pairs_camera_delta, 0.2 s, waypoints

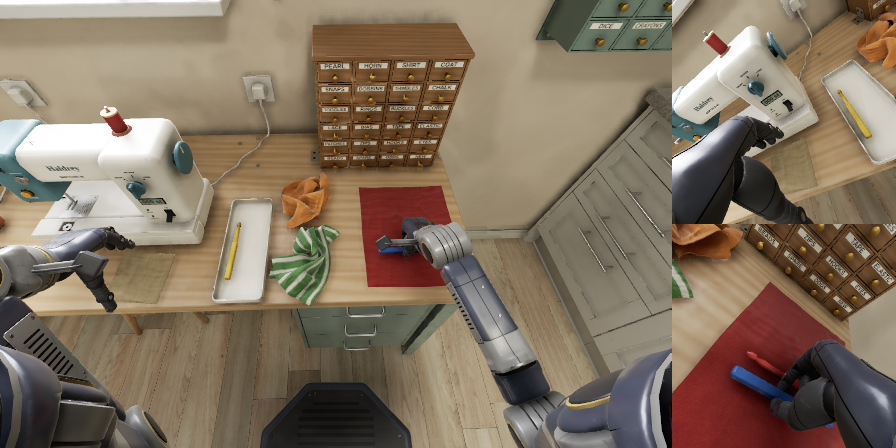R 177 62 754, 0 57 82, 1 -82 57, 2, tips 15 35 124, 16 59 125, 6 45 63, -11 43 56, -22 42 51. L -379 85 517, 0 57 82, 17 81 -56, 96, tips 15 12 123, 21 -106 124, 4 -106 125, -13 -107 122, -28 -104 102. Base. Head 0 55. Camera 903, 0 -57 -82

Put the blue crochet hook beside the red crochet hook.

R: position x=+0 y=+2 z=+3 rotation rx=+0.0 ry=+0.2 rz=+0.2 grip=-1 thumb thumb_x=+1 thumb_y=+14 thumb_z=-5 index index_x=+2 index_y=-14 index_z=-5 middle middle_x=+0 middle_y=+0 middle_z=+0 ring ring_x=+0 ring_y=+0 ring_z=+0 little little_x=+0 little_y=+0 little_z=+0 | base forward=+0 left=+0 turn_left=+0.0
